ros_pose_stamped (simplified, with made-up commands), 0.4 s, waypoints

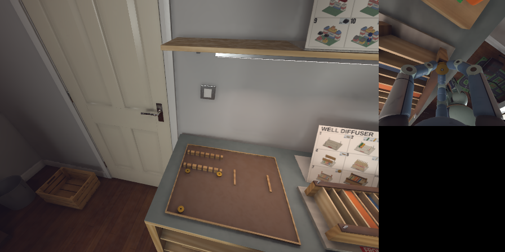R 400 -518 990, -1 1 -100, -100 1 1, 22, tips 0 -19 147, 17 10 146, -17 9 146. Base. Camera 55 229 1573, 78 18 -60, 22 -98 0
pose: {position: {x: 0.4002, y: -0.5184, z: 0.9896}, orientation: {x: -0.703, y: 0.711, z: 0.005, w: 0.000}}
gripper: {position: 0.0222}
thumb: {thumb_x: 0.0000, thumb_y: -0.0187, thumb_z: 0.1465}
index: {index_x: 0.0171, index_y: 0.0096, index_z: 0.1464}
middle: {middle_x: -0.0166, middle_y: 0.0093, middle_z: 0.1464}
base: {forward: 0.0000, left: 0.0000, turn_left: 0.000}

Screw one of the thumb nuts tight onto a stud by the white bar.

pose: {position: {x: 0.4002, y: -0.5184, z: 0.9924}, orientation: {x: -0.798, y: 0.603, z: 0.007, w: 0.001}}
gripper: {position: 0.0287}
thumb: {thumb_x: 0.0000, thumb_y: -0.0233, thumb_z: 0.1467}
index: {index_x: 0.0206, index_y: 0.0115, index_z: 0.1466}
middle: {middle_x: -0.0207, middle_y: 0.0110, middle_z: 0.1467}
